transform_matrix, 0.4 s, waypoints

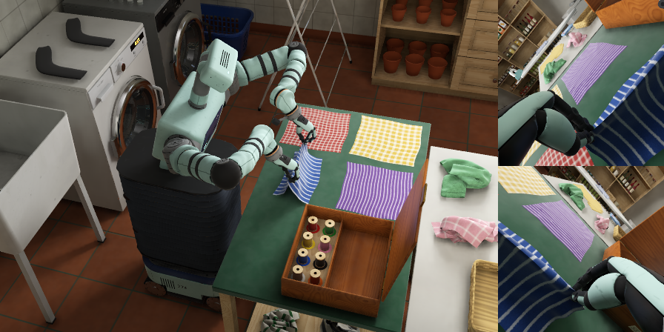R 482 -104 93, 0 1 -100, 100 -6 0, 0, tips 13 41 103, 17 52 105, 3 47 104. L 491 103 93, 0 0 -100, -100 6 0, 0, tips 12 -30 103, 18 -39 104, 5 -43 103. Base. Camera 851 -1496 1550, -25 67 -69, 95 30 -5
right matrix: 0.065 0.998 -0.001 0.482 0.998 -0.065 0.006 -0.104 0.006 -0.002 -1.000 0.093; gripper: 0.000; thumb: 0.013 0.041 0.103; index: 0.017 0.052 0.105; middle: 0.003 0.047 0.104
left matrix: -0.055 -0.998 0.004 0.491 -0.998 0.055 0.003 0.103 -0.003 -0.003 -1.000 0.093; gripper: 0.000; thumb: 0.012 -0.030 0.103; index: 0.018 -0.039 0.104; middle: 0.005 -0.043 0.103
base: 0.000 0.000 0.000

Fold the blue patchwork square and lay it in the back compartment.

right matrix: 0.064 0.998 -0.003 0.482 0.998 -0.064 0.005 -0.103 0.005 -0.003 -1.000 0.140; thumb: 0.016 0.063 0.090; index: 0.017 0.037 0.099; middle: 0.004 0.039 0.101
left matrix: -0.055 -0.998 0.002 0.491 -0.998 0.055 0.004 0.103 -0.004 -0.001 -1.000 0.140; thumb: 0.018 -0.063 0.085; index: 0.013 -0.015 0.089; middle: 0.004 -0.037 0.099
